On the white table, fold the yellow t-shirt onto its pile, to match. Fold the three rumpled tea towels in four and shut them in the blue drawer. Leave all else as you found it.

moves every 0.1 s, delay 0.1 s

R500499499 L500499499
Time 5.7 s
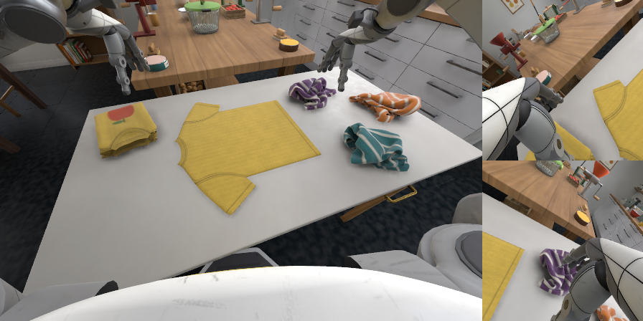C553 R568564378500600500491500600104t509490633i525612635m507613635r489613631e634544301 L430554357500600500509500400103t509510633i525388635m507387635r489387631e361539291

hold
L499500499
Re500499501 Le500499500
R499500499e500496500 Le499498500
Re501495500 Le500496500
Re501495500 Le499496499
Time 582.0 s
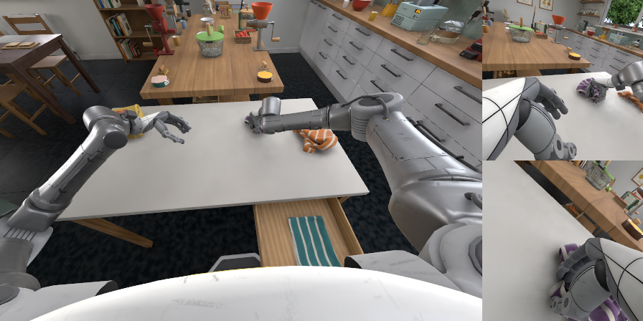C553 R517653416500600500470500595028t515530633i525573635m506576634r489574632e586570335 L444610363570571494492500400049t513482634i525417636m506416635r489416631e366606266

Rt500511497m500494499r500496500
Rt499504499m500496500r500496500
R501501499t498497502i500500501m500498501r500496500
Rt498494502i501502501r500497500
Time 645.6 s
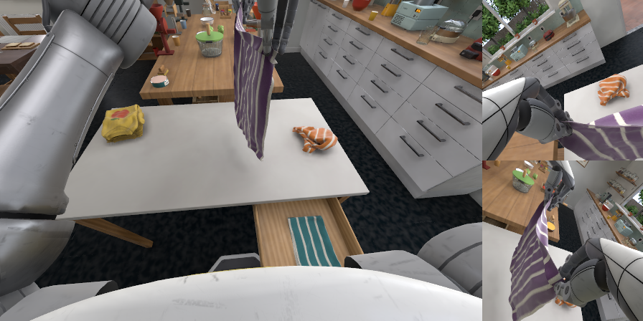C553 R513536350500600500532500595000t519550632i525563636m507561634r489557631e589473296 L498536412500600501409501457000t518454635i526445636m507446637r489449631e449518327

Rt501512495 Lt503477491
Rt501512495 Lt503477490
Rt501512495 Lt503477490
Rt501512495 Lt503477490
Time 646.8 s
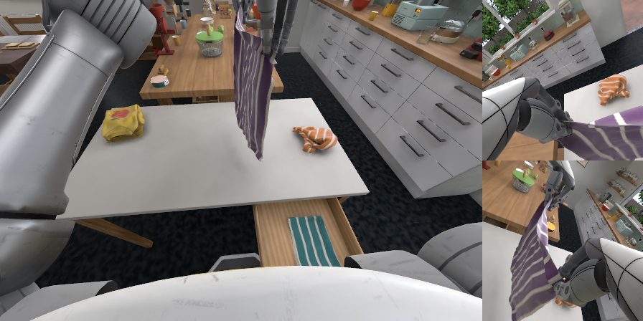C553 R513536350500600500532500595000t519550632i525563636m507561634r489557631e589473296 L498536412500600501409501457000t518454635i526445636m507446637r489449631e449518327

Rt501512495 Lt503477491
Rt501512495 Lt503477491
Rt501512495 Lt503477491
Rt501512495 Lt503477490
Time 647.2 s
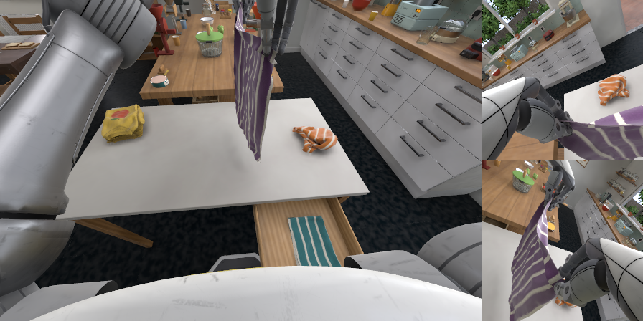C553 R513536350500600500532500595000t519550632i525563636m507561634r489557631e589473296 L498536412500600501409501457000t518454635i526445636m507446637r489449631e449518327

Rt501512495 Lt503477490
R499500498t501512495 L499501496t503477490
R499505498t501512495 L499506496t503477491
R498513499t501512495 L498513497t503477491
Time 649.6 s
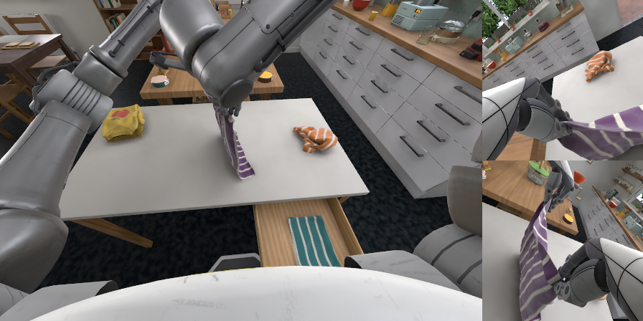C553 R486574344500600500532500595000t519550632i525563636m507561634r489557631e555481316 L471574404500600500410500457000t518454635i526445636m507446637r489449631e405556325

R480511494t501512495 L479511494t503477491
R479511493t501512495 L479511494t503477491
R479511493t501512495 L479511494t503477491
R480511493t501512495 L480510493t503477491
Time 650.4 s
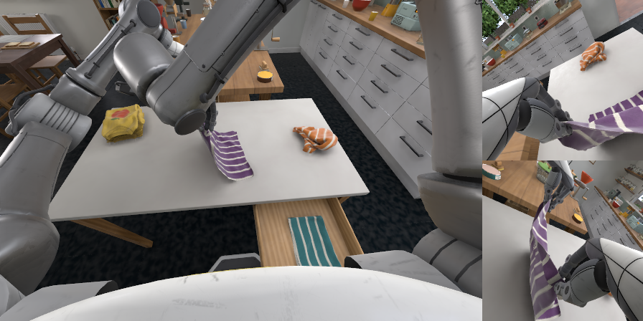C553 R467584339500600500532500595000t519550632i525563636m507561634r489557631e535488319 L453584400500600500409500458000t518454635i526445636m507446637r489449631e391563318

R481511494t501512495 L480510493t503477491
R480511493t501512495 L480510493t503477491
R480510493t501512495e476510499 L480510494t503477490
R480510494t501512495e477510498 L479510494t503477490
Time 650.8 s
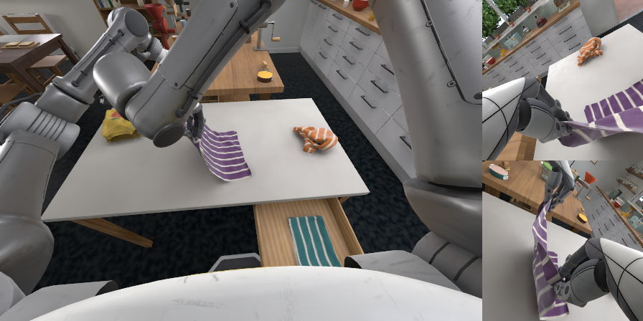C553 R458589337500600500532500595000t519550632i525563636m507561634r489557631e525492318 L444589398500600500410500457000t518454635i526445636m507446637r489449631e385566313

R480510494t501512495 L480510493t503477491
R480511493t501512495 L480510493t503477491
R480510494t501512495 L480510494t503477491
R480510494t501512495 L480510494t503477491
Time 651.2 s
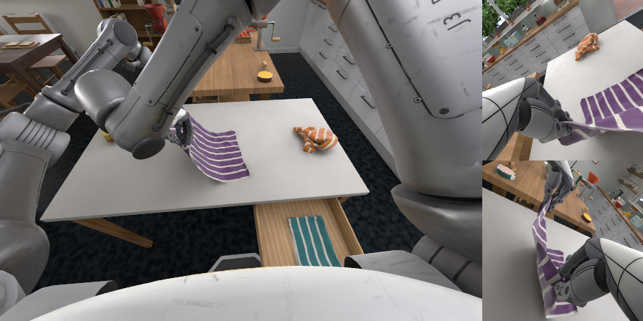C553 R449594335500600500532500595000t519550632i525563636m507561634r489557631e516497317 L434594395500600500410500457000t518454635i526445636m507446637r489449631e380569309

R481509494t501512495 L481509494t503477490
R483508494t501512495e485518502 L484508495t503477490
R488506496t501512495e491519506 L488506495t503477491
R492504497t501512495e495516506 L492503497t503477491
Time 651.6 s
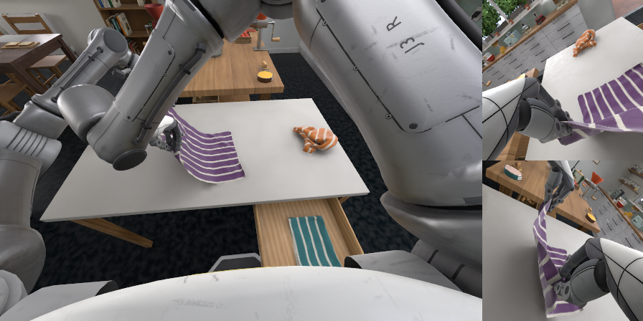C553 R441598333500600500532500595000t519550632i525563636m507561634r489557631e510501317 L427598394500600500409500457000t518454635i526445636m507446637r489449631e377570306

Rt501512495e497511504 L497501498500500501500t503477491
R500500498t501512495 L500500498t503477491
Rt501512495 Lt503477491
Rt501512495 Lt503477490
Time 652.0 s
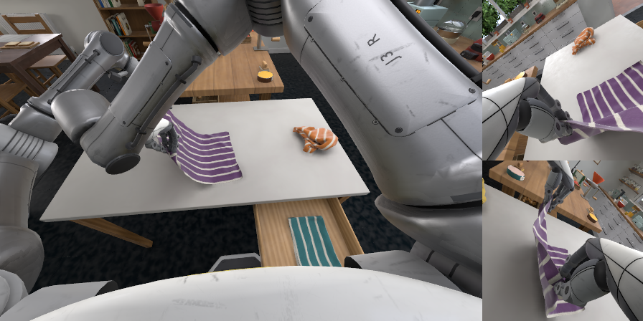C553 R439599333500600500532500595000t519550632i525563636m507561634r489557631e509505318 L424599393500600500410500457000t518454635i526445636m508446637r489449631e376570304

Rt501512495 Lt503477490
Rt501512495 Lt503477491
R502499500t501512495 Lt503477491
R503499500t501512495 L502498499t503477491
Rt501512495 Lt503477491
Rt501512495 Lt503477491
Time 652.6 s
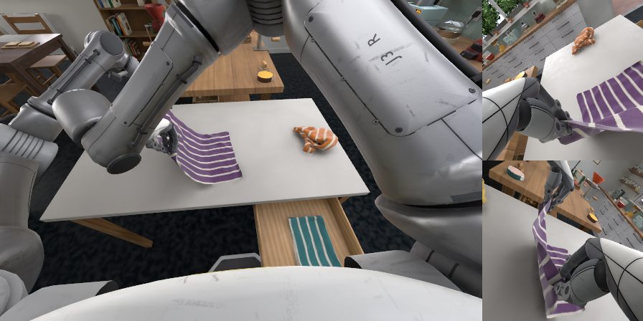C553 R439599333500600500532500595000t519550632i525563636m507561634r489557631e509505319 L425599393500600500410500457000t518454635i526444636m508446637r489449631e376570305

Rt501512495 Lt503477490
Rt501512495 Lt503477490
Rt501512495 L502500499t503477491
R503503499500501500500t501512495 L503503499t503477491
R506508500t501512495 L505508500t503477491
R510513501499502501500t501512495 L508512502500500501500t503477491
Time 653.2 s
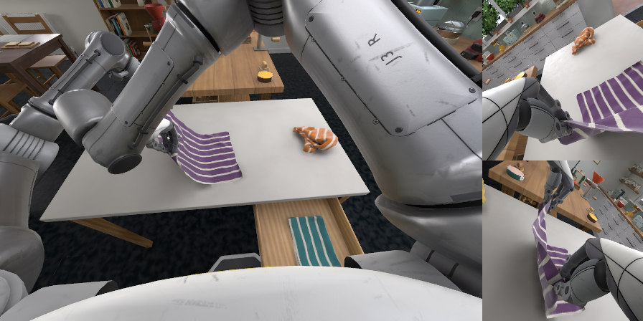C553 R440599333500600500532500595000t519550632i525563636m507561634r489557631e509506319 L425600393500600500410500457000t518454635i526444636m508446637r489449631e376571305

R513515501499502502500t501512495 L511514503500501501500t503477491
R515514502499502502500t501512495 L514514504500501502500t503477490
R516512502500502501500t501512495 L516512503500501502500t503477490
R518510503500503501500t501512495 L517509503500501502500t503477491
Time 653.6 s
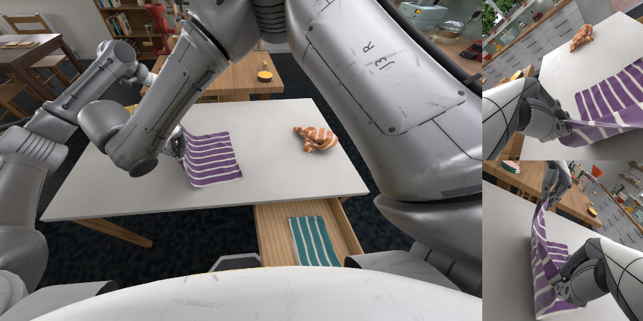C553 R445606334498600499535502594000t519550632i525563636m507561634r489557631e513509323 L430607395498600499409498458000t518454635i526444636m508446637r489449631e380574307

R519508504499503502500t501512495 L518507504500501501500t503477491
R521507505t501512495e514501508 L521507505500501501500t503477491
R521507505500502501500t501512495 L522507505500502502500t503477491
R521507505500503501500t501512495 L522506505500502502500t503477491
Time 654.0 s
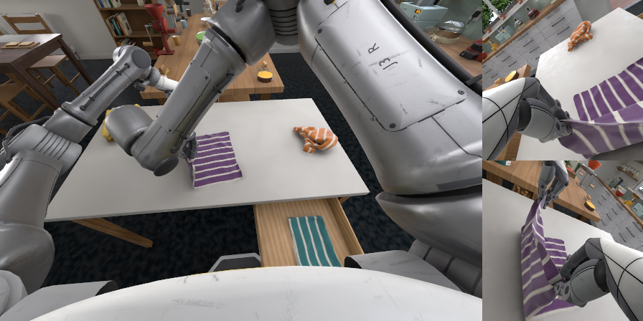C553 R453611336496600498538503592000t519550632i525563636m507561634r489557631e519510326 L437611397496600499408496460000t518454635i526444636m508446637r489449631e386576311

R520508504499503502500t501512495 L521507505t503477490
R520509505499502502500t501512495 L520508505500501502500t503477490
R519510504499502501500t501512495 L520509504t503477490
R519510504500503501500t501512495 L519509504500502502500t503477491
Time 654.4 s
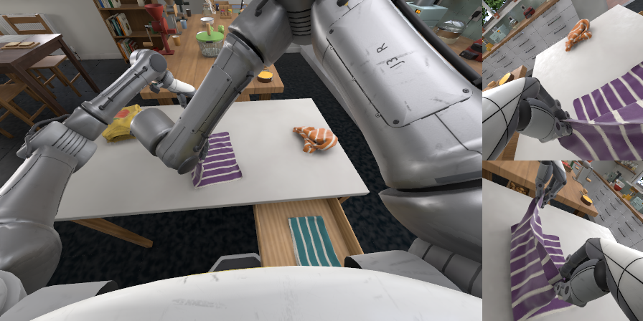C553 R461615339493600498542505591000t519550632i525563636m507561634r489557631e525512329 L445615400493600498408493462000t518454635i526444636m508446637r489449631e392577315

R518510504500503501500t501512495 L518510504t503477491
R518511504500502502500t501512495 L519510504500501502500t503477491
R518511504499502502500t501512495 L519511504499501502500t503477491
R518512504499503502500t501512495 L518511504500502502500t503477491
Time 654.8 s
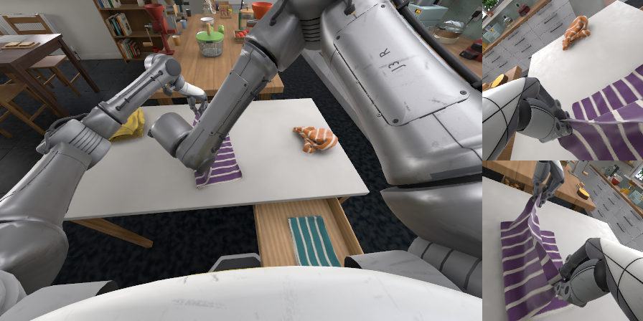C553 R468620341491600498545506589000t519550632i525563636m507561634r489557631e531515332 L453619402491600497407491464000t518454635i526444636m508446637r489449631e400578318

R517512504t501512495e512508506 L518512503t503477491
R517513503500503501500t501512495e511508505 L517512503500501501500t503477490
R516513502499503502500t501512495e513511506 L516513503499502502500t503477490
R516514503499503502500t501512495e512512506 L516513503t503477491
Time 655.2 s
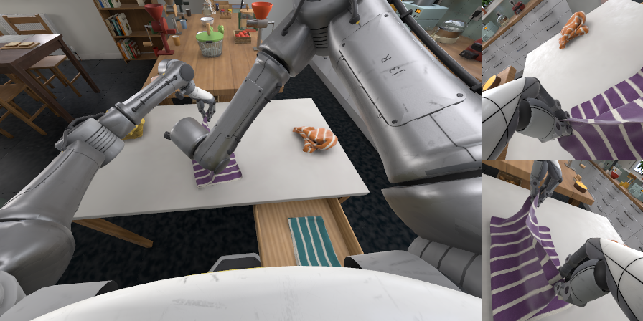C553 R474624342489599497548508588000t519550632i525563636m507561634r489557631e535517334 L459624404489599497407489465000t518454635i526444636m508446637r489449631e404579320

R516514504499503502500t501512495 L516514502500502502500t503477491
R515515503499503502500t501512495 L515515502500502502500t503477491
R514515502499503502500t501512495e517522508 L515515502500501502500t503477491
R514516502500503502500t501512495e522530510 L515515502500501502500t503477491
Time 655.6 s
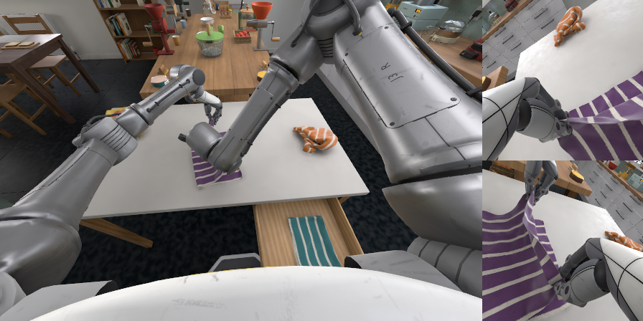C553 R480632344485599496551511585000t519550632i525563636m507561634r489557631e542524337 L466632406486599496406486469000t518454635i526444636m508446637r489449631e414581323

R514517502500503502500t501512495e526534510 L514515502500502502500t503477491
R513517502499503502500t501512495e526536508 L514515502500502502500t503477491i496514494
R512517502499503502500t501512495e526535506 L513516501499502503500t503477490
R511516501499503502500t501512495e525535504 L512515501t503478491
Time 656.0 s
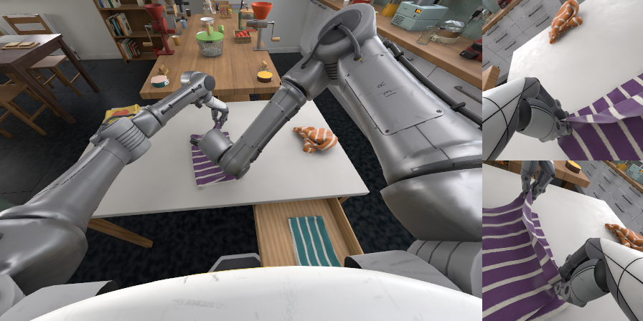C553 R485638345483598495555513583000t519550632i525563636m507561634r489557631e550535340 L471638407484599495406483471000t518453635i526444636m508445637r489449631e420581324

R510514501499503502500t501512495e523533502 L510513501500502502500t502478491
R508511501500503502500t501512495e518526501 L507510500t502478491
R505508500500502501500t501512495 L506507499500501501500t502478491
R502504499t501512495e506513500 L503504499t502478491
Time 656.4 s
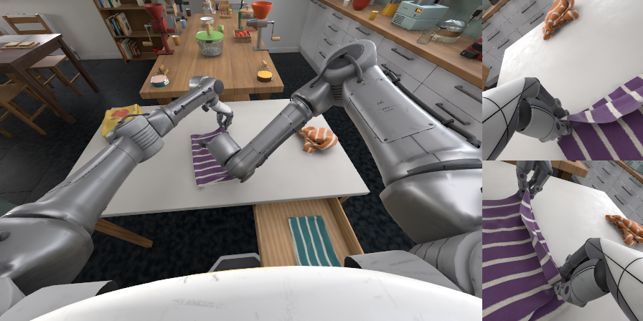C553 R489645346480598495558516580000t519550632i525563636m507561634r489557631e560549341 L475645408481598495406480473000t518453635i526444636m508445637r489449631e430581325

Rt501512495e504508500 L501501498t502478491e509497502
Rt501512495 Lt502478491
R500499500t501512495 Lt502478491
Rt501512495 Lt502478491
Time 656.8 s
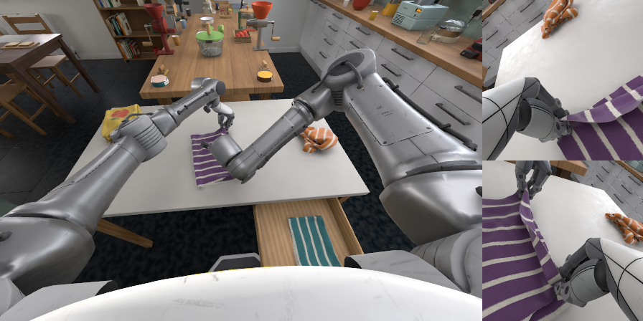C553 R490646346480598495558516580000t519550632i525563636m507561634r489557631e561550341 L476646408480598495406480474000t518453635i526444636m508445637r489449631e431581326

R500499499t501512495 Lt502478491
Rt501512495 L499498498t502478491
R499498499t501512495 Lt502478491
Rt501512495 L499498497t502478491
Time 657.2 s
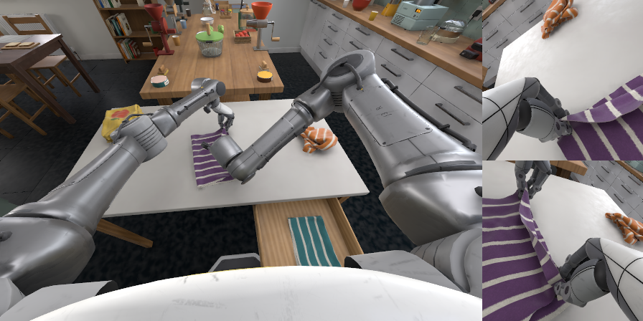C553 R490646346480598495558516580000t519550632i525563636m507561634r489557631e561551341 L475646408480598495406480473000t518453635i526444636m508445637r489449631e430581326

R499499499t501512495 Lt502478491
Rt501512495 L499499498t502478491
Rt501512495 L500499498t502478491
Rt501512495 Lt502478491
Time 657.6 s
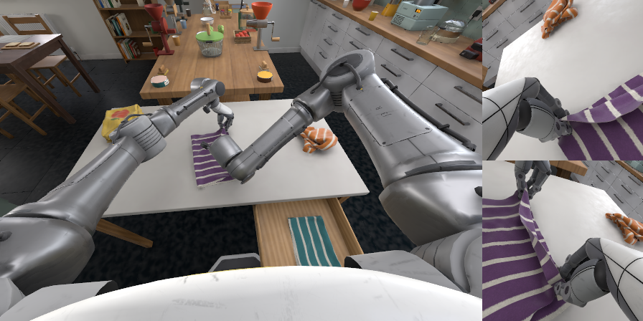C553 R489646346480598495558516580000t519550632i525563636m507561634r489557631e561551341 L475646408480598495406480473000t518453635i526444636m508445637r489449631e430581326

Rt501512495 Lt502478491
Rt501512495 Lt502478491
Rt501512495 Lt502478491
R500500499500500501500t501512495 L500499498500500501500t502478491
R501501498500500502500t501512495e510510499 L501501498499500502500t502478491
R502503498499500504500t501512495e516516498 L502502498499500504500t502478491
R503505499499500505500t501512495e518518497 L503503498499500505500t502478491
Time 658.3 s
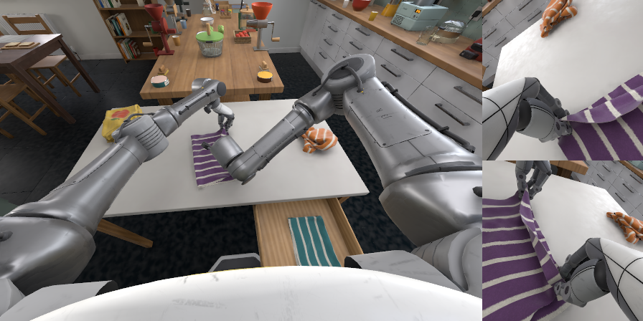C553 R490647346477597494558519580000t519550632i525563636m507561634r489557631e564554341 L476647408478597493406477474000t518453635i526444636m508445637r489449631e433580326

R503505500499500506500t501512495e519517497 L503505498499501506500t502478491e525495503
R503505499499500506500t501512495e519518496 L502506498499501507500t502478491
R503506499498500506500t501512495e519519495 L502505498499500506500t502478491
R502504499499500506500t501512495e519518494 L502503498499500505500t502478491
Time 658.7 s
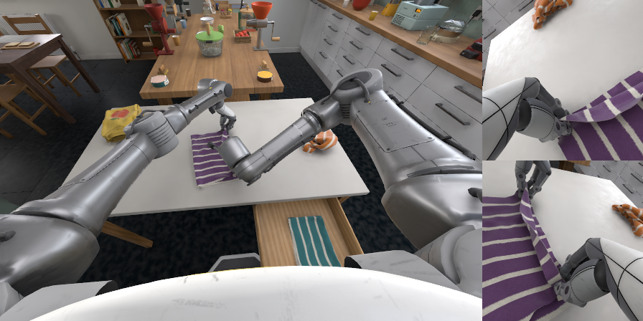C553 R490649346469595492556525579000t519550632i525563636m507561634r489557631e572561339 L476649408469595492409468475000t518453635i526443636m508445637r489449631e442578327

R502504499499500505500t501512495e516517494 L502503496499500505500t502478491e533488500
R501503498499500504500t501512495m500497500e513515495 L502501494499500504500t502478491e520488500
R501502499t501512495e509512496 L499500494500500503500t502478491e509493502
R500501499500500501500t501512494 Lt502478491e505497501
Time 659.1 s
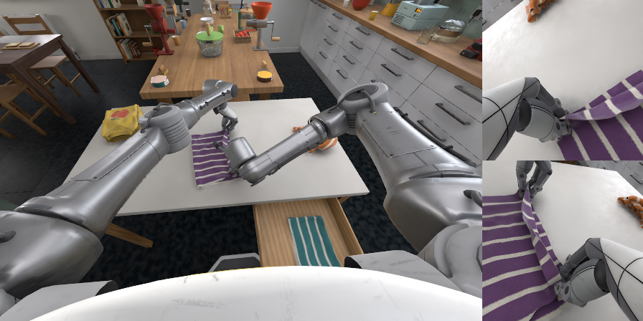C553 R490650346464593490554529579000t519550632i525563636m507560634r489557631e576566337 L476651408464593490411463475000t518453635i526443636m508445637r489449631e450574327

R499500499t501512495 Lt502478491
Rt501512495m499497499 Lt502478491
Rt501512495 Lt502478491
Rt501512495 Lt502478491
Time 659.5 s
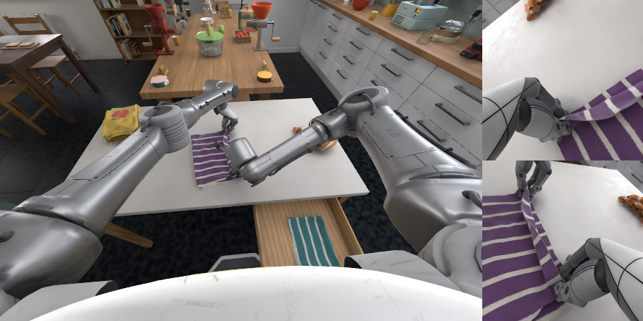C553 R491651346463593490554530579000t519550632i525563636m506560634r489557631e578568337 L477651408463593491411462475000t518453635i526443636m508445637r489449631e450573328

Rt501512495 Lt502478491
Rt501512495 Lt502478491
Rt501512495 Lt502478491
Rt501512495 Lt502478491
Rt500507497i499491497m500501500r500503500 L499498496500500499500t501484493i497510496m499505496r500496501
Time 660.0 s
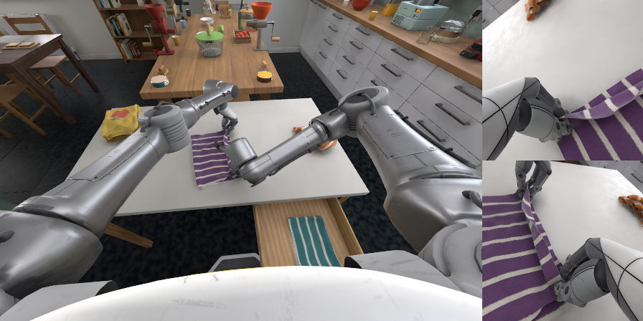C553 R491651346463593490554530579000t519550632i525563636m506560634r489557631e578568337 L477651408463593490411462475000t518453635i526443636m508445637r489449631e450573328

R500499500501500499500t497489501i500505500m501512501r500510501e500506498 L501498497t498504499i499493501m499489500r500485501e521496497
R501499502501500498500t495471502i500519500m501521501r500521501e501509499 L503497496501500498500t496524500i499476500m499471501r500469501e517498499
R502500502501500498500t494467502i500520500m501524501r500524500e501509498 L503497496501500498500t495531500i500475500m499471499r500470499e503500499
R501500502501500498500i500518500m500516500e500506499 L501498496501500498500t496528500i499480499e495501501
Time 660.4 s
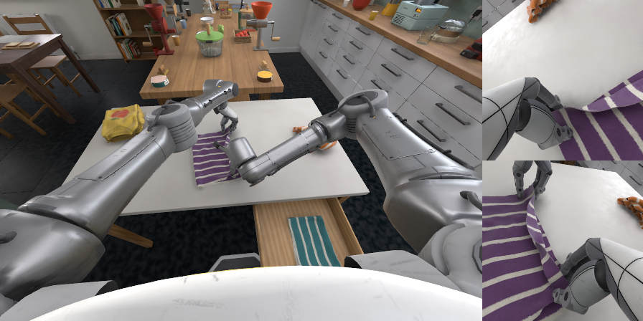C553 R491651347465593491555528579026t516533634i525574636m507575635r489572632e578570336 L478651409466593491410464475020t516465635i526430637m507427637r489427633e455573327

R500500501500500497500r500512499e498503500 L500499496501500498500t498514499i499486498m500488498r500492499e497502502
R501500502500500497500m500505501r499509500 L501500496501500498500t499504499i499487498m500492499e496503501
R502501502501500498500i500501500m500504501r499508500 L502500496500500498500i500489499r500499500e492502499
R502501502501500498500 L502500496500500498500i500491500m500496500e492502500
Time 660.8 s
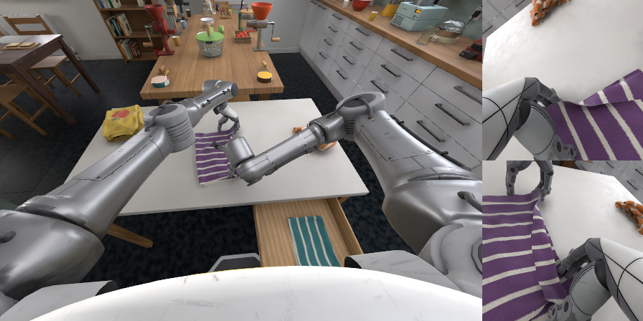C553 R492651348469595492555525579054t513516634i525586636m507585635r489586631e577571337 L479651410469595492409468475055t513484634i524414634m506412634r489414632e452573328

R502501502 L502500496501500498500e495505501
R502501502500500498500m499503501 L502500496501500498500m500498501e498504500
R502501502500500498500 L502501496500500498500m500500501e498501499
R501501502501500498500m500503500 L502501496500500498500i501496501m500502501e499502499
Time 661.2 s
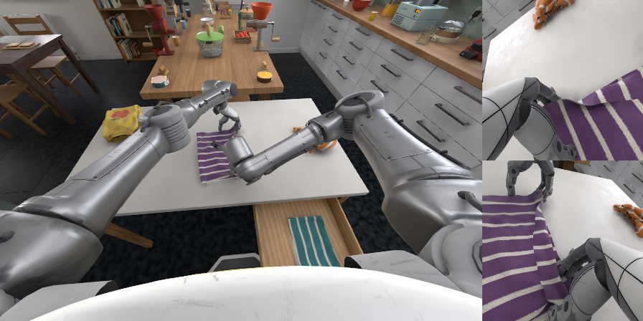C553 R493650349472596493556523580054t513516634i525586636m506586635r488589631e576570337 L480650410472596492408471474057t513485634i524412634m506411635r489414631e450573328

R502501502501500498500 L501500496501500498500i501497501m500502501e499504500
R502501502r500501500 L501500496501500498500e498502500
R501501501500500498500m500502501 L502501495501500498500i500498501m500501500
R501500501500500498500r500499501 L502500495i500498501m500501500
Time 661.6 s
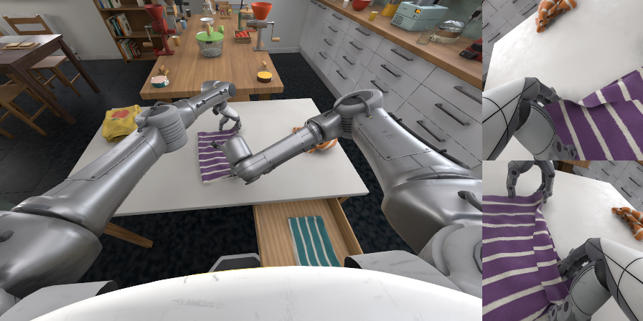C553 R493651350474596493557520580055t513516634i525586636m507587635r488589631e575569337 L481650410475597493407474474055t513485634i525412635m506413635r489414631e447574328

R501500502501500498500 L502500496500500498500
Rr500498500 Li501498500
R501500500
hold
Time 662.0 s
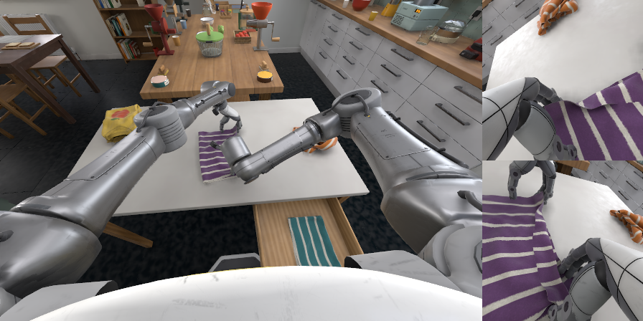C553 R494651351476597494557519580055t513516634i525586636m506586635r488587631e574569337 L482651410477597493406476474054t513485634i525413636m506414635r489414631e447574328

hold
Li500498500
hold
hold
Rm500502501
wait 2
R500498499 L499498496t500499500i500500501m500501500r500502500
R500497499 L499496496t500494500i500503500m500502500r500506500
L500496496t500499500i500501500r500501500
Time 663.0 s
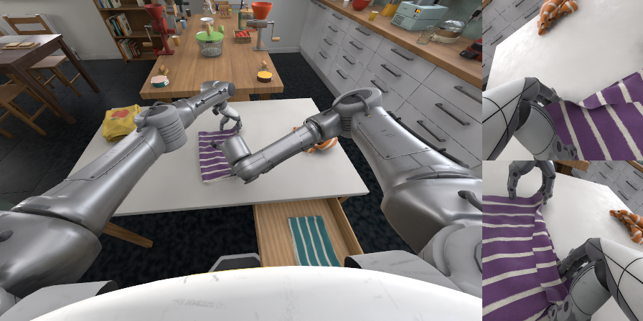C553 R494650351476597494557519580055t513516634i525586636m506588636r488587631e575569337 L482650410477597493406476474052t513483634i525414636m506415635r489416631e447574328

R499498499 L499496495t500497501i500504500m500504500r500503500
Rm500499499 Lt501497500i500505500m500505500r500505500
R499498499m500498499 L499497496m500505500
Lt501495500i500506500m500505500r500505500
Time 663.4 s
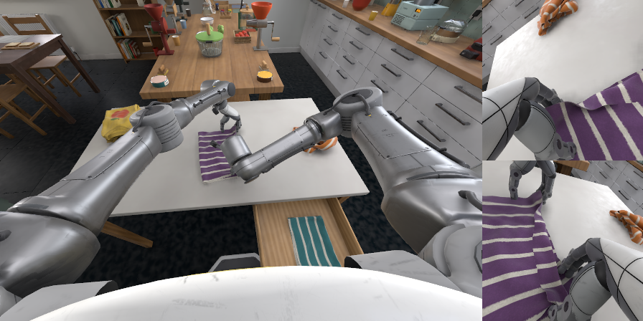C553 R494650351476597494557519580055t513516634i525586636m506587635r488587631e575568337 L482650410477597493407476474043t514479634i525419636m506420635r489421632e446573328

L501498496i500506500m500505500r500505500
L501498496t501497500i500506500m500505500r500505500
L501498496t501496500i500506500m500505500r500505500
L501498496t501496500i500506500m500505500r500505500
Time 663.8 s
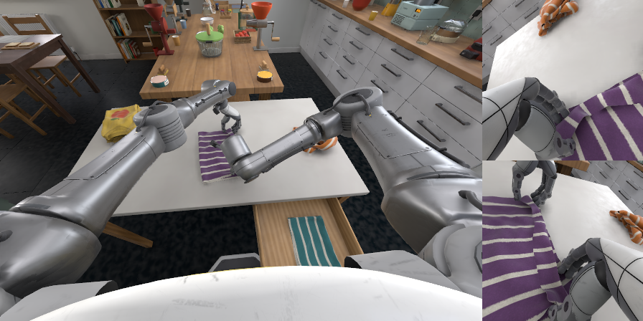C553 R494650351476597494557519580054t513516634i525586636m506586635r488587631e575568337 L483650410477597493406476474034t514476634i525426636m506425635r489426631e447573328

L502498496t501496500i500506500m500505500r500505500
L502498495t501496500i500506500m500505500r500506500
L502499495t501496500i500506500m500505500r500506500
Lt501496500i500506500m500505500r500506500e502503498
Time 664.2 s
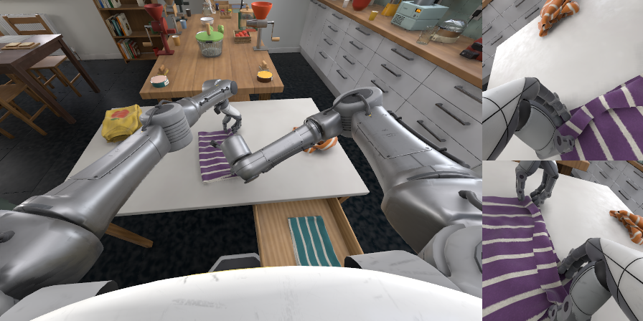C553 R494650351476597494557519580054t513516634i525586636m506586635r488587631e574568337 L484650410477597493406476474022t515471634i525433636m506432635r489433632e451572328

Lt501496500i500505500m500505500r500505500e498503499
Lt501496500m500505500e498501499
Lt501496500e502501498
Lt501496500e502501498
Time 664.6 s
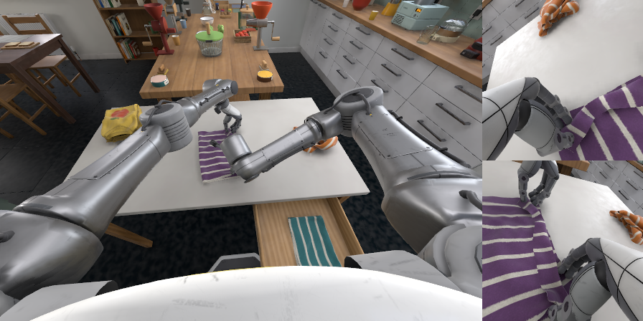C553 R494649351476597494557519580054t513516634i525586636m506586635r488587631e575568337 L484649410477597493407476474010t516465634i525439636m506438636r489439632e451573328

Lt501496501e503501498
Lt501496501e502499499
Lt500494498i499506498m500503499r500503500e502499499
Lt501487495i499511497m500506498r500506500e502501498
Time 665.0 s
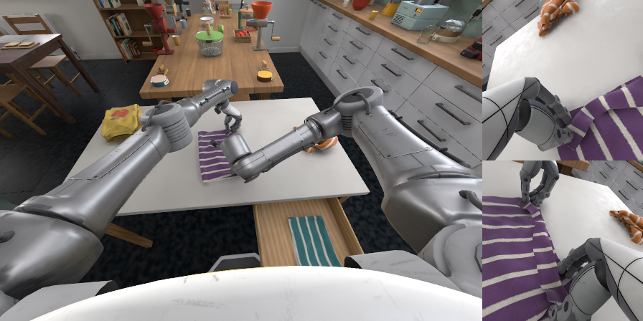C553 R494649351476597494557519580054t513516634i525586636m506586635r488587631e575568337 L484649410477597493407476474006t517461635i525439636m506439636r489439632e451572328

Lt501489495m500506498r500508500e502501498
Lt500494498i499505499m500503499e502501498
Lt500497500i499504499e502499499
Lt500499500i499503499m500499501e502499499
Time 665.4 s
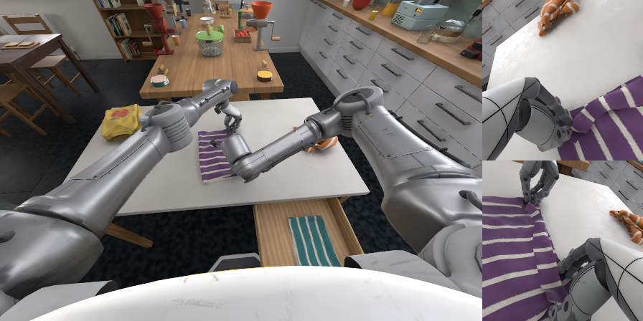C553 R494649351476597494557519580054t513516634i525586636m506586635r488587631e575568337 L484649410477597493406476474000t517457633i525443635m506445634r489447632e451573328

Lt499500500i500502499r500501500e502501498
Le503500498
Lt499500500e504500498
hold
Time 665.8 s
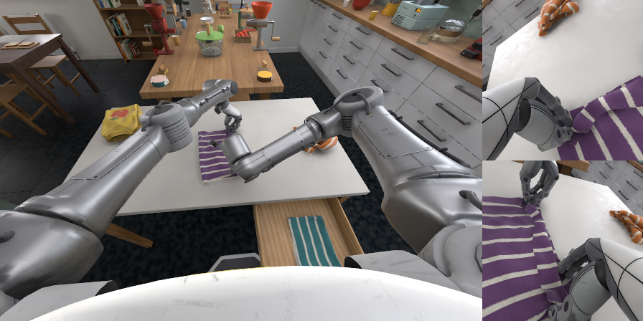C553 R494649351476597494557519580054t513516634i525586636m506586635r488587631e575568337 L484649410477597493407476474000t517458634i525444635m506444635r489448632e452573328

Lt500501500i500501500
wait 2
Lt500499500
Lt500493498i499504498m500502499
Lt501486495i498507497m500504498
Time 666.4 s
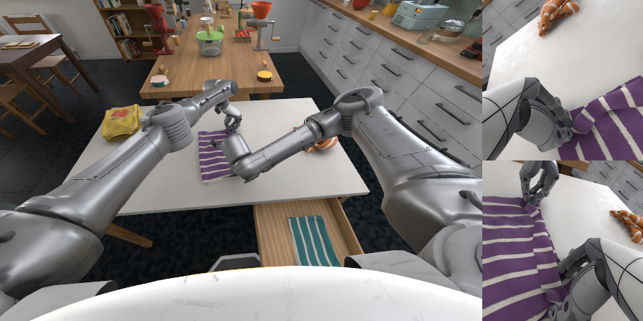C553 R494649351476597494557519580054t513516634i525586636m506586635r488587631e575568337 L484649410477597493407476474000t517459634i525445635m506444635r489448632e452573328

Lt502482493i497510496m500505498
Lt501483494
Lt501485494
Lt501485494
Lt501484494i498512495m500502499
Lt501484494
Lt501484494
Lt501485494m500502499
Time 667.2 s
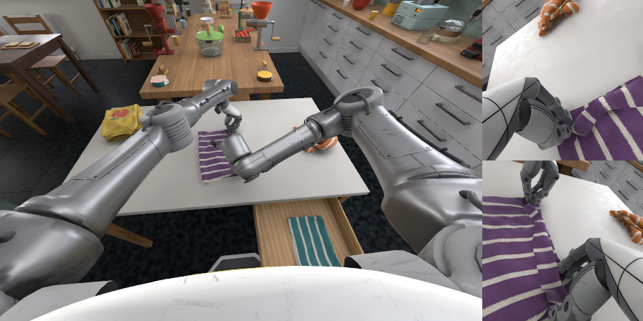C553 R494649351476597494557519580054t513516634i525586636m506586635r488587631e575568337 L484649410477597493407476474000t518454633i525444636m506448633r489448632e452573328

Lt501485494
Lt501485494
L499496495501500499500t501485494
L498494495501500498500t501485494
L495492494501500496500t501485494i497513495
L494490494501500495500t501485494
